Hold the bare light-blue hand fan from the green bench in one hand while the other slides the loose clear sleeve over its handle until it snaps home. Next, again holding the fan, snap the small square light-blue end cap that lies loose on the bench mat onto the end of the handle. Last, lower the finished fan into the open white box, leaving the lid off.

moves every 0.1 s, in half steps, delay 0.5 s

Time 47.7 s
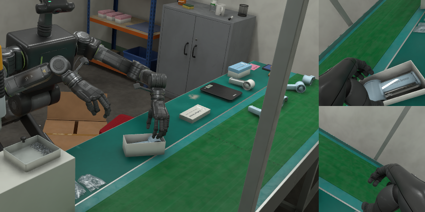C526 R465672583531595504581476447044t515517624i524576626m507577625r490540566l479539560e358663578 L515712636483598494460498592067t515493624i521414626m503408625r487412622l472412609e494686734

L481448521491490495500
hold
L499498502
hold
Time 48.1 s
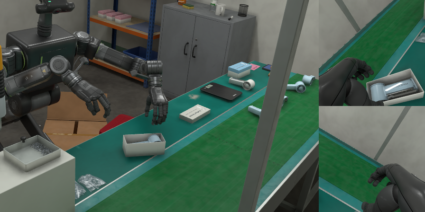C526 R465672583531595504581476447044t515517624i524576626m507577625r490540566l479539560e358663578 L512697640488598487453506588064t515493624i521414626m504414625r488413622l472412609e496682740

hold
R498496503
hold
hold
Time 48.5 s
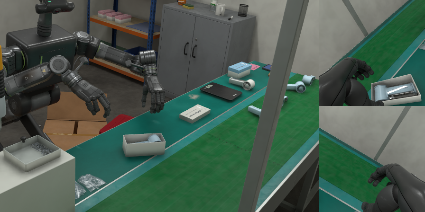C526 R465672583531595504581476447044t515517624i524576626m507576625r490540566l479539560e358663578 L510691642491598482449511585064t515493624i521414626m504414625r488413622l472412609e496681743

L499498502
hold
hold
hold
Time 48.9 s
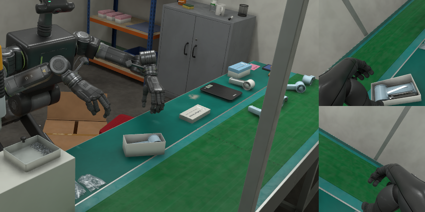C526 R465672583531595504581476447044t515517624i524576626m507576625r490540566l479539560e358663578 L510691643491598482449511586064t515493624i521414626m504414625r488413622l472412609e496681743

hold
hold
hold
hold
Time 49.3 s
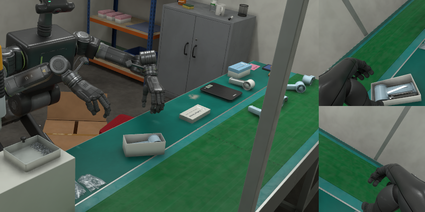C526 R465672583531595504581476447044t515517624i524576626m507576625r490540566l479539560e358663578 L510691643491598482449511586064t515493624i521414626m504414625r488413622l472412609e496681743

hold
hold
hold
hold
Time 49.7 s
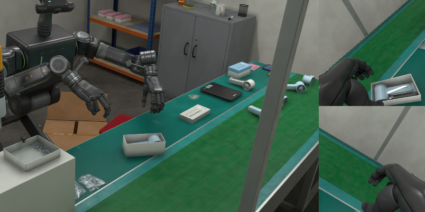C526 R465672583531595504581476447044t515517624i524576626m507576625r490540566l479539560e358663578 L510691643491598482449511586064t515493624i521414626m504414625r488413622l472412609e496681743

done
